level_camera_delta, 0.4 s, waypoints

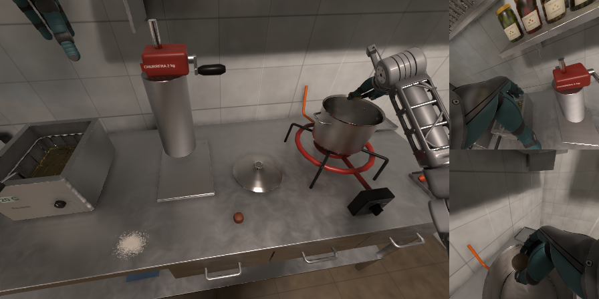R 467 338 617, -23 83 52, 93 2 38, 35, tips 14 20 124, 23 72 125, 6 69 124, -10 43 56. L -249 89 339, 6 99 10, 56 5 -83, 96, tips 15 12 123, 21 -106 124, 4 -106 125, -13 -107 122. Base. Camera 657, 0 70 71, 100 0 0

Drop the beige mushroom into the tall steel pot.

R503560494474502497485t501507499i499496499m500497499r500499500 L500500500 B500500500
